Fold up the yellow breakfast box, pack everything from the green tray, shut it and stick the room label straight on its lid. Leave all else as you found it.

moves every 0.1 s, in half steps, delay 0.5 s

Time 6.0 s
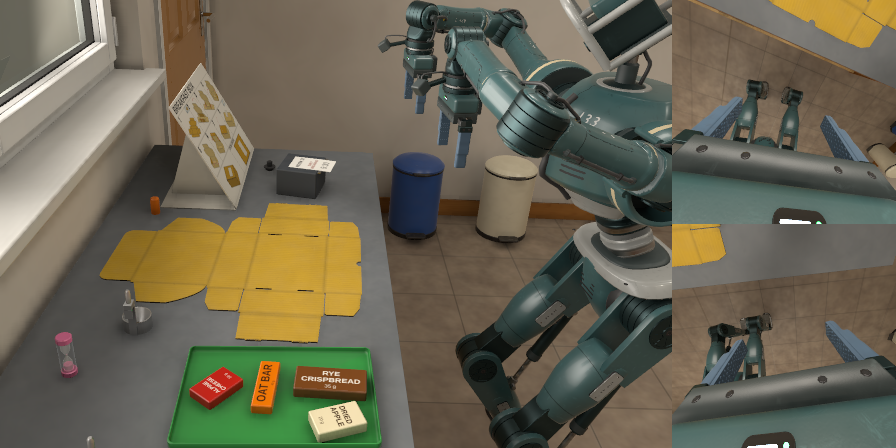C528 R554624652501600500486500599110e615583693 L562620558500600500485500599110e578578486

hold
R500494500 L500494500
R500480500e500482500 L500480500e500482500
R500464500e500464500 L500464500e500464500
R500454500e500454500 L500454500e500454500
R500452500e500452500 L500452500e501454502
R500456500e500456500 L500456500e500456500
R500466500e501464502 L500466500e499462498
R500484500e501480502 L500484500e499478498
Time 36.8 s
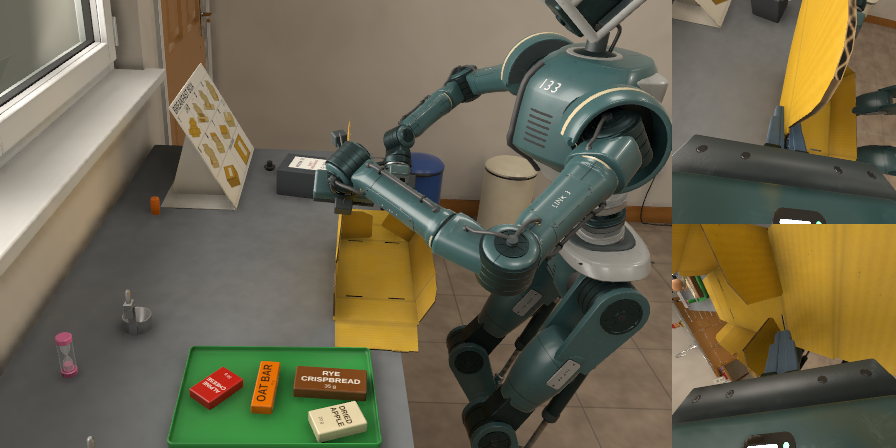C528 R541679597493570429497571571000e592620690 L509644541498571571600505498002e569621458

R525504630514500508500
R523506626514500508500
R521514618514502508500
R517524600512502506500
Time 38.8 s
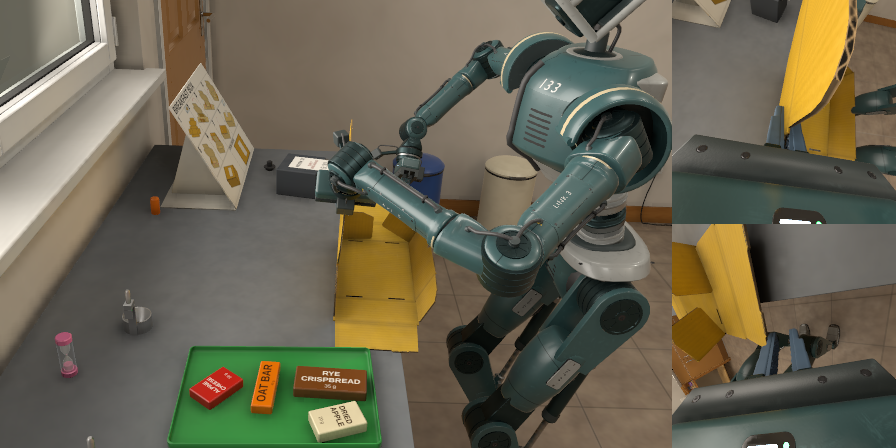C528 R547687632484580442495558581021e609605698 L510644541498571571600505498003e569621457

R497444446498536466500
R499452440498536466516e464514492
R501460434496536468500e458516488
R505468432496536468515
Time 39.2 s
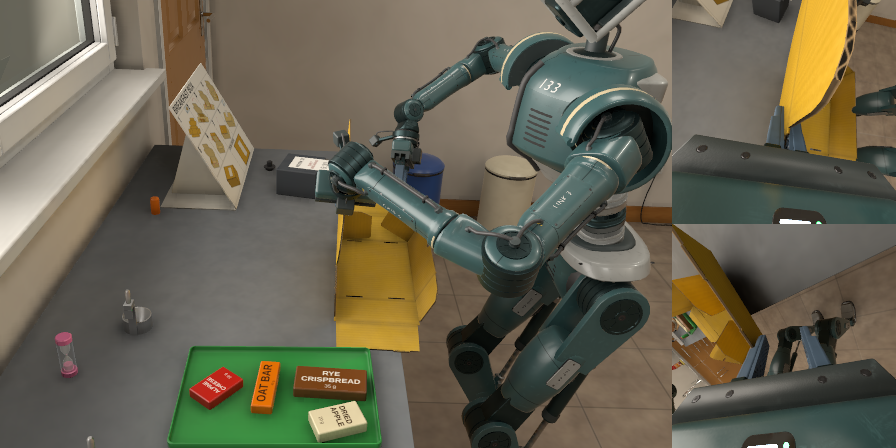C528 R545674628490582443529557577048e609602699 L510644541496571570600506499003e570621457

R513478436496536466500
R519486440498536466516
R523494438498536468500
R521504438498536472506
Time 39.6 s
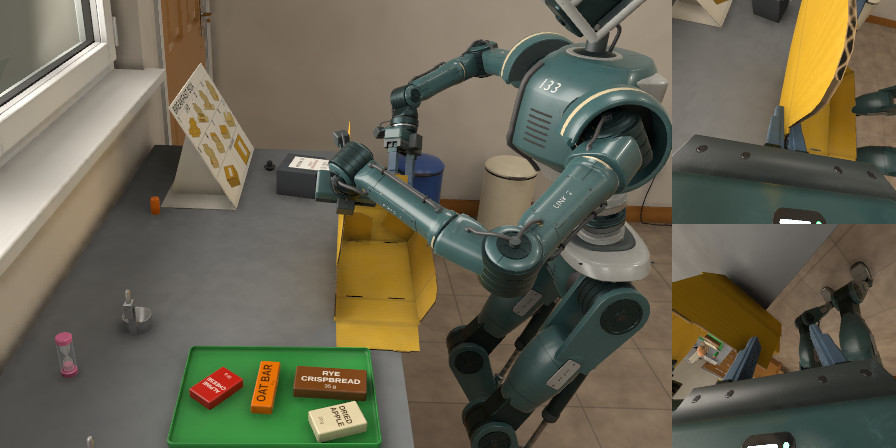C528 R545662616496582443561547564072e603604697 L510644541497571570600506499003e570621457

R513512444500530486500
R502518450506524506505
R496524454508520520500
R494528458506514528506
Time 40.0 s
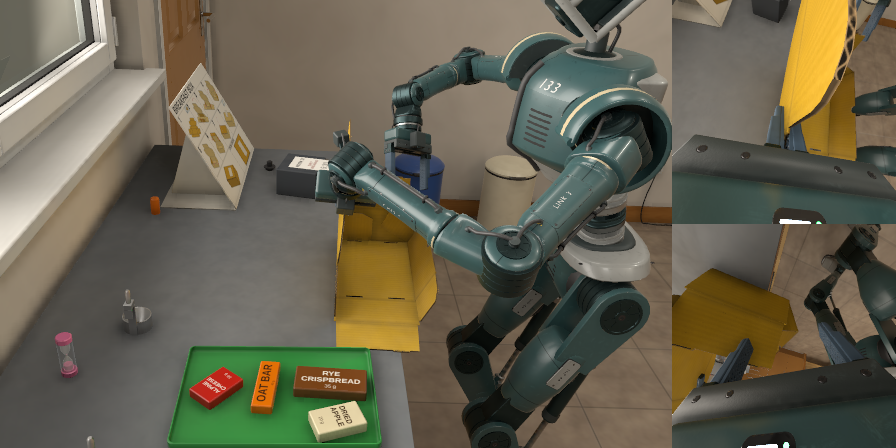C528 R549658602501581442585530544097e594609694 L510644541497571570600505499002e569621457

R492530466504504532500
R492530474506496532488e492528484
R488520484506488528500
R484510494504482522480
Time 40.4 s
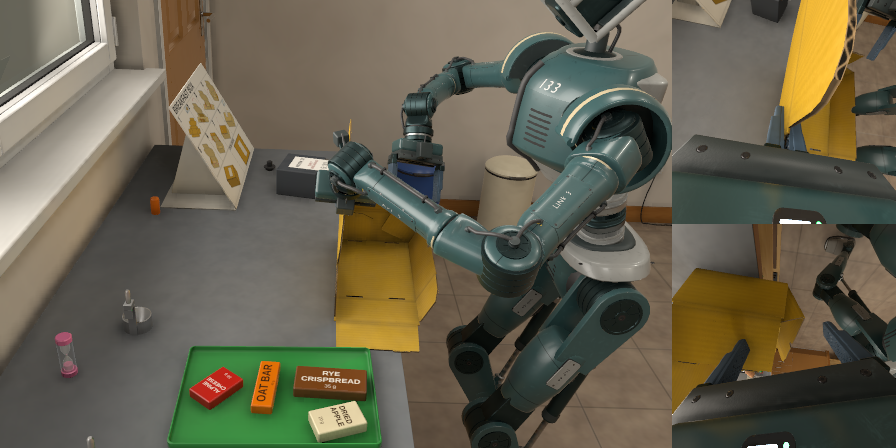C528 R551660590493582444593525525103e588615690 L510644541497571571600505498003e569621457

R482508500506478516500
R480508502508474512500
R472508506510472500500
R468510508512470488497
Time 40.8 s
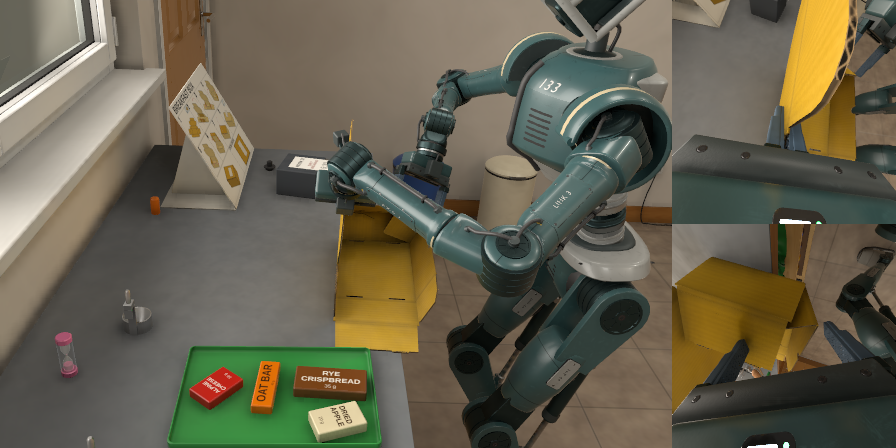C528 R550666583473580447586545524101e585622685 L510644541498571571600505497003e569621457

R478516502516470474500
R490520496520472464496
R494524496522484462500
R492528498524498468494
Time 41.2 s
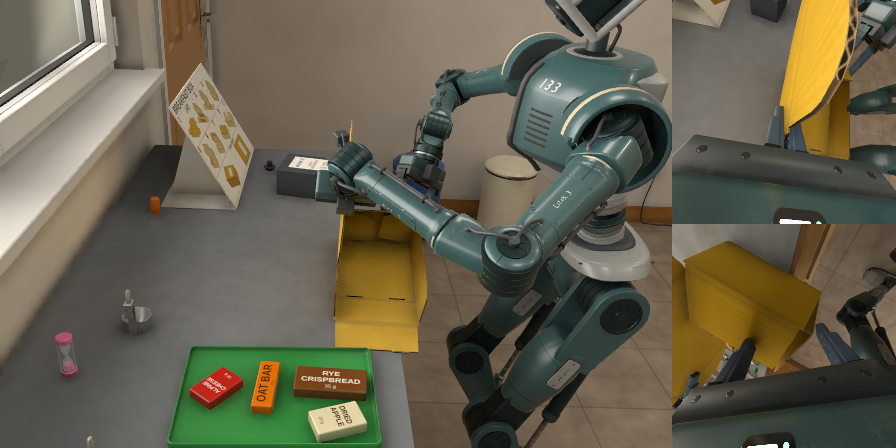C528 R547667583473579445575553540086e584621685 L510644541498571571600505498003e569621457

R494534502524508476500e460502460
R494534506524512486485
R498534510526508496500
R498532514530500506479
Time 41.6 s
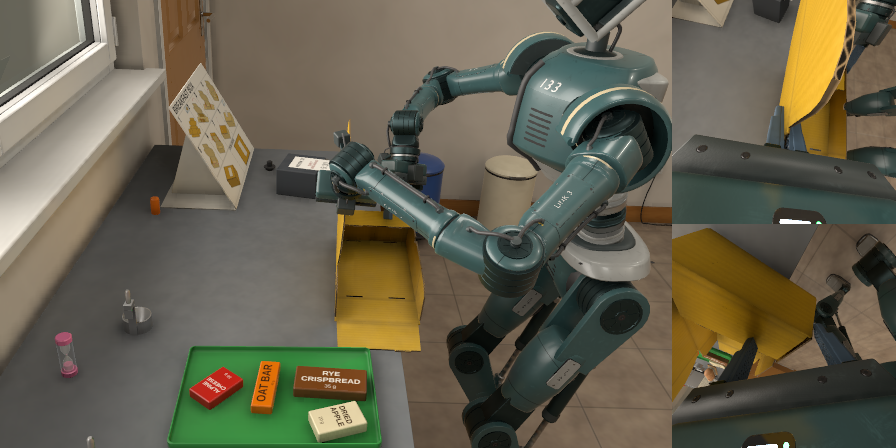C528 R544670583501588453574531560079e574619679 L510644541496571571600506500003e570621457

R500528522538480522500
R496518526544456534500
R482510524532434534500
R466504518516420530500e486474494
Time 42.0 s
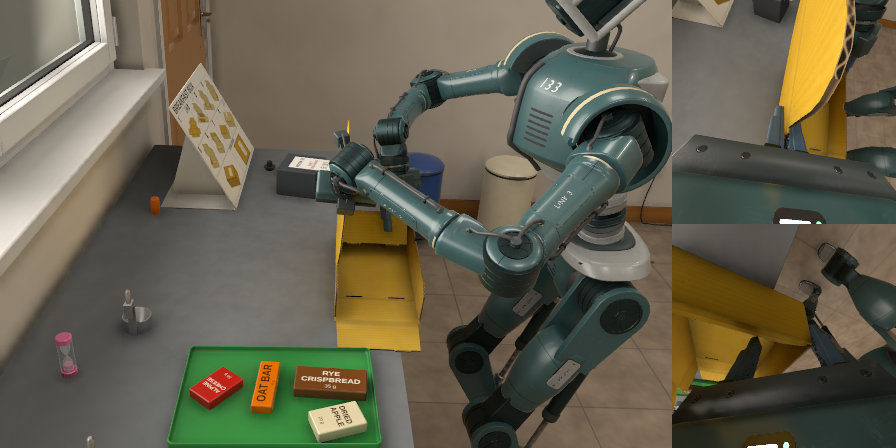C528 R545676584515594470580507560062e565619670 L510644541496571571600506500003e570621457

R450502516514412534500e490468504
R438500511518412544496e494474506
R432498507516446550500e498488504
R436498505508482550484e500502498
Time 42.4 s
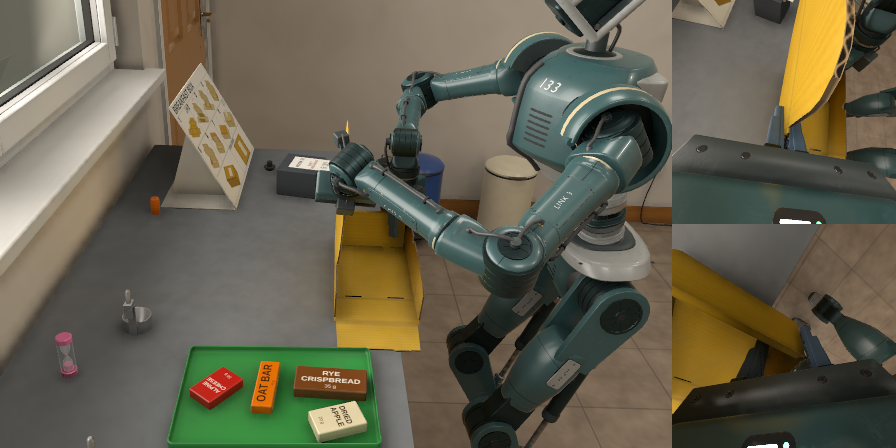C528 R545680587503600495569501573046e559618663 L510644541496570571600506500003e570621457

R456502502502498534500
R478506504500502518478
R488510508
R490510508502504504490
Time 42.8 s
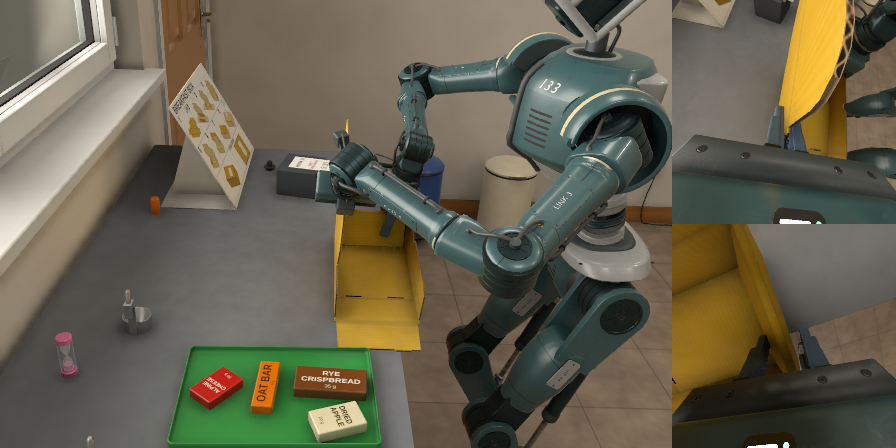C528 R536681590475597501511502599043e556613662 L510644541496570571600506500003e570621457

R492512508506506502490
R492512506508506500490
R492512506506506500490
hold
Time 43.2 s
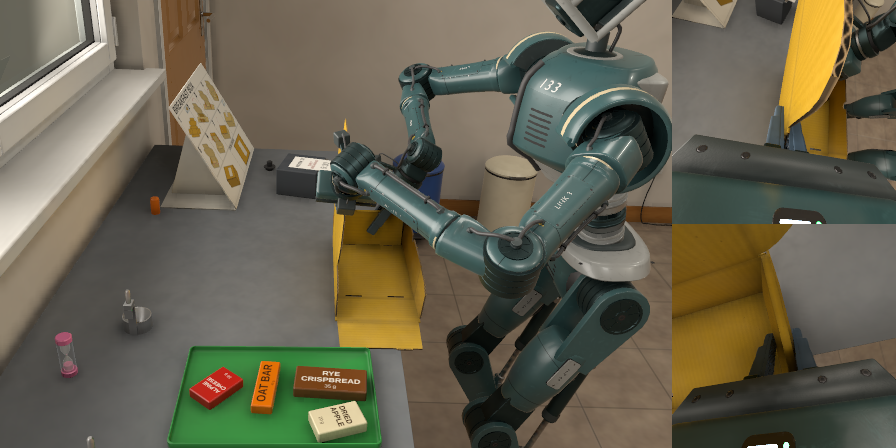C528 R528680589451587499501501600025e557614662 L510644541495570571600506501003e570621457

R492512506508506500491
R492512506508506500491
R492512506508506500491
hold
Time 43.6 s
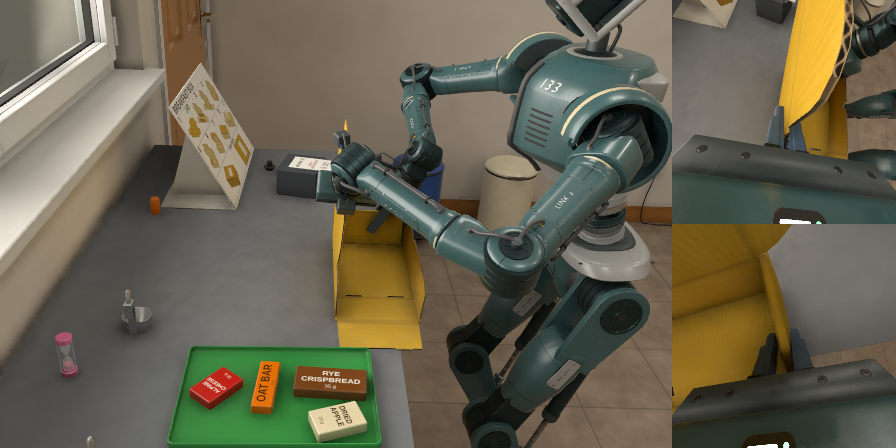C528 R528680590450587497500503600019e557614663 L510644541495570571600506501003e570621457

R492512504
hold
hold
R496506502504504500510
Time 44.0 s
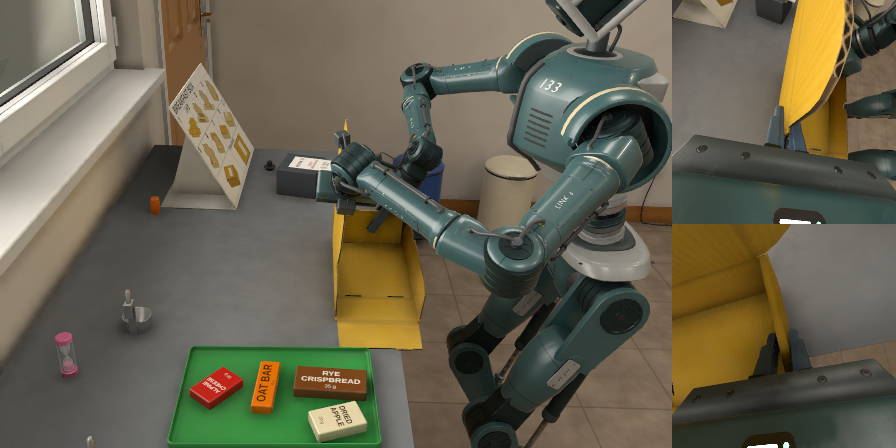C528 R528680590450586497500504600017e558614664 L510644541495570571600506501003e570621457

R496502500502500498513
R484512504506498490500
R470522510508496482491
R476520510506498486500
R488514510
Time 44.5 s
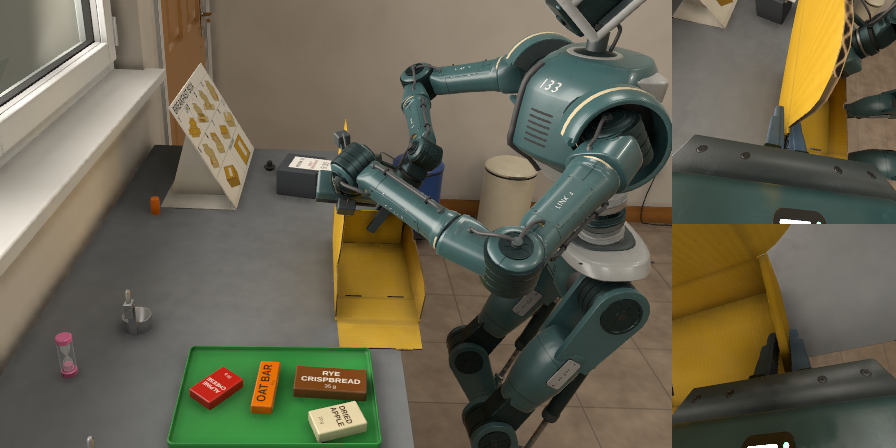C528 R527680590450586497500504600016e558614664 L510644541495570571600506501003e570621457

R496510512504502498488
hold
hold
hold
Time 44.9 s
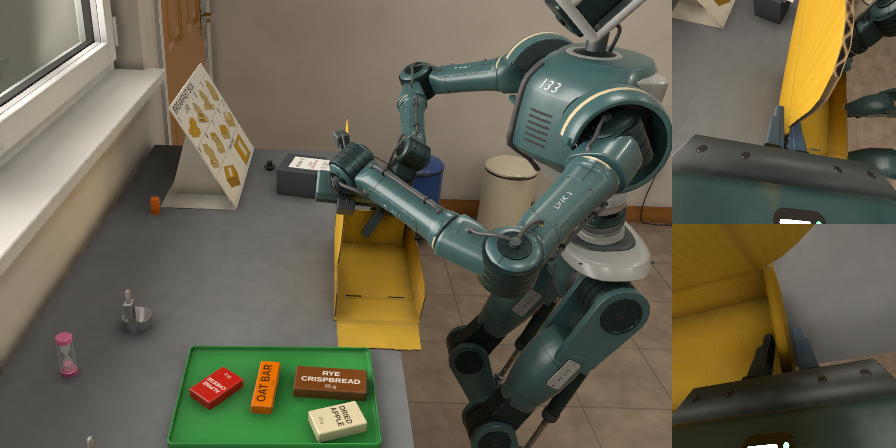C528 R524682590456590497497502600027e557613663 L510644541496570571600506500003e570621457

R498508506504500500494
R498508506504500500494
R498506504504500500495
R498506504504502500495
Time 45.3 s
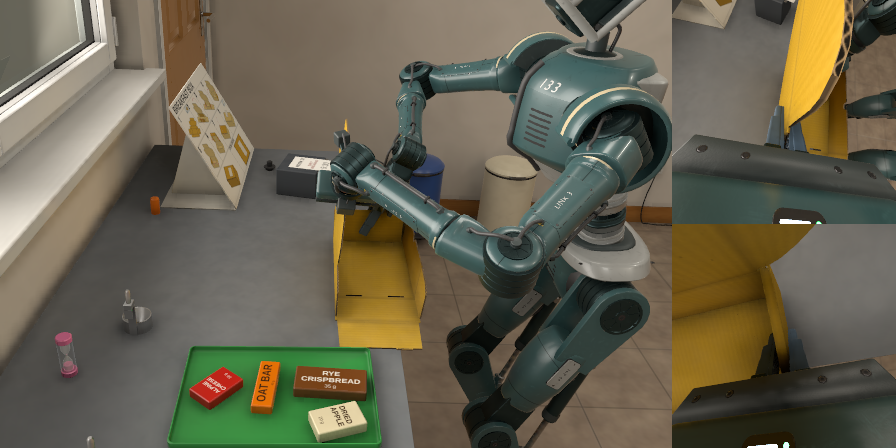C528 R523683590458591497497502600013e557612663 L510644542495570571600506501003e570621457

hold
hold
R498508504502500500507
R498512504
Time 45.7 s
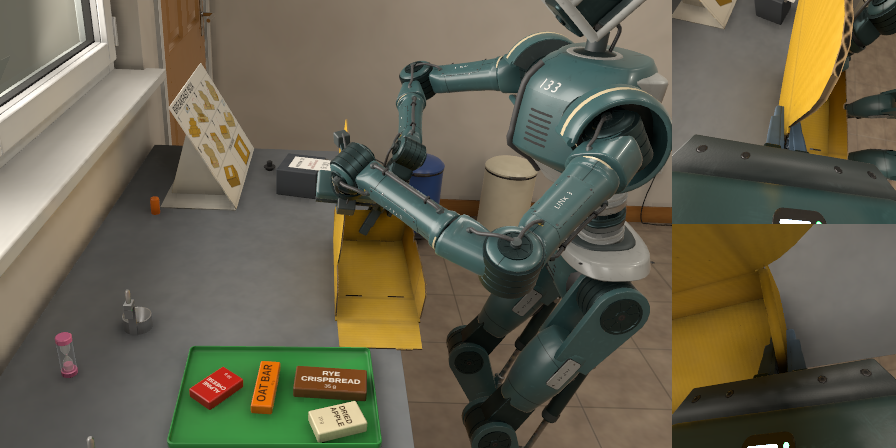C528 R523683591458591497497501600009e557612664 L510644541495570571600506501003e570621457

R498518504
R498524504
R498528504
R500530504
R500530504
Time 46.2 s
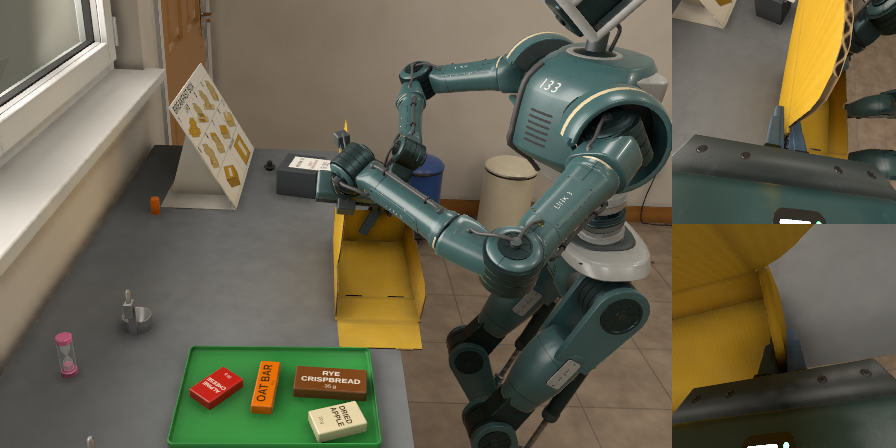C528 R523683591458591498497501600009e557612663 L510644541495570571600506501003e570621457

R502530504
R502530504
R502534504
R502534504
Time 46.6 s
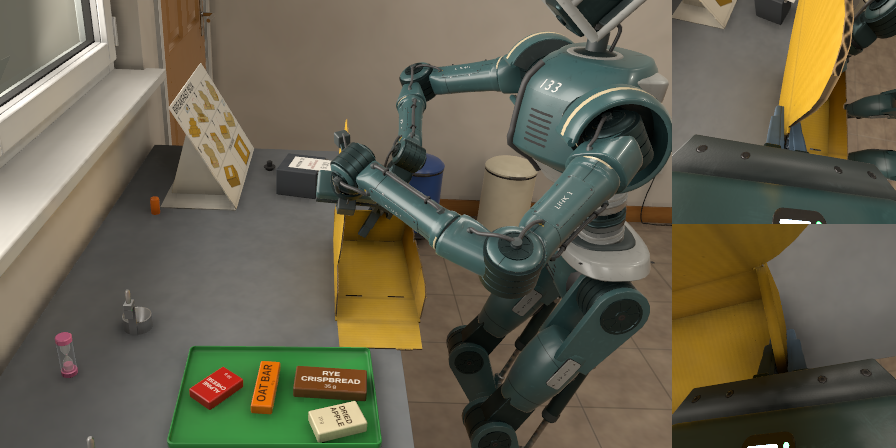C528 R523684591457590498497501600010e557613663 L510644541495570571600506501003e570621457

R500536504
R500536504
hold
hold
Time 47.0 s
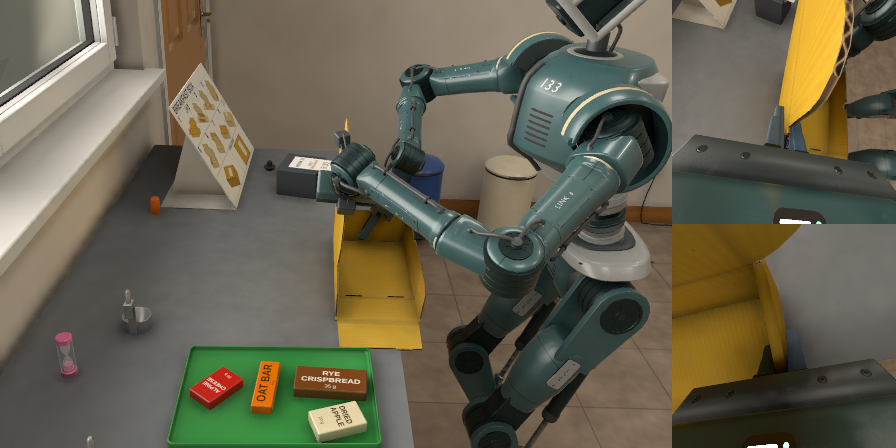C528 R523686591458591498497501600010e557614663 L510644541495570571600506501003e570621457

hold
R500520502502500500490 L502504500500504496511
R500506500500500500500 L500494500500500500525
R500504500 L498490502
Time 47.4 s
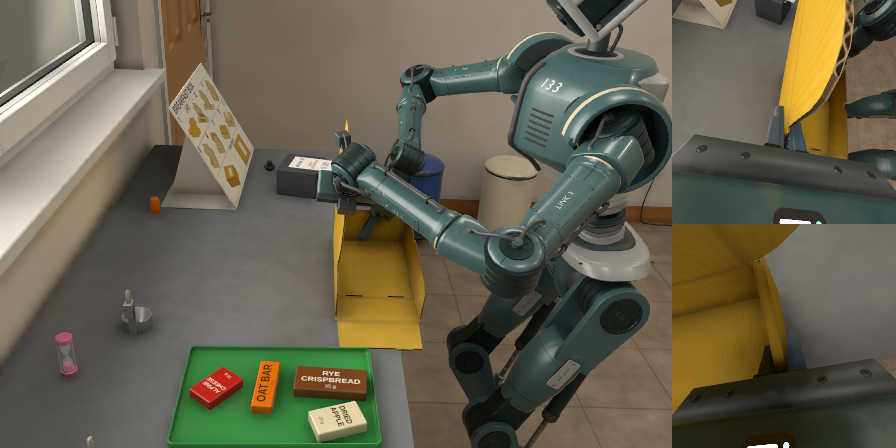C528 R523686591458591498497501600009e557614663 L510644541495570571600507501003e570621457

L500492496
R500504502 L500502468
R502504504500502500500 L499508434500502500500
R502504506 L499510418
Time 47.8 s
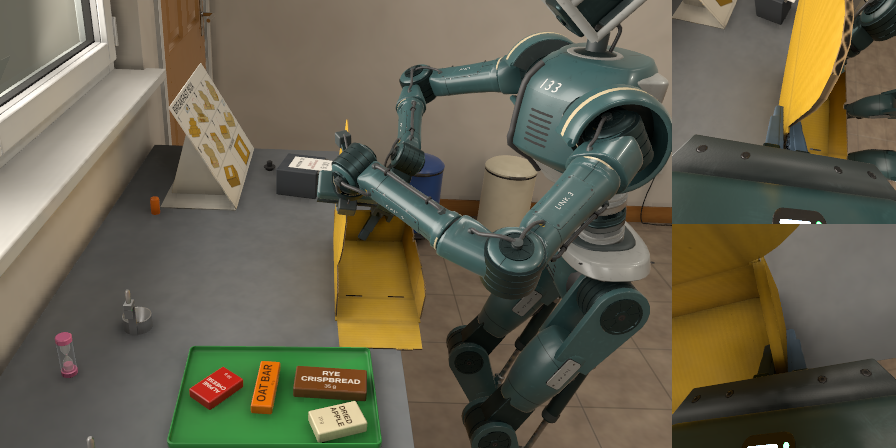C528 R523686591458591498497501600009e557614663 L510644541494570571600507501009e570621457

R504504508 L499510416500502500500
L499508418
L499508424
R502504504 L500506452e516488484
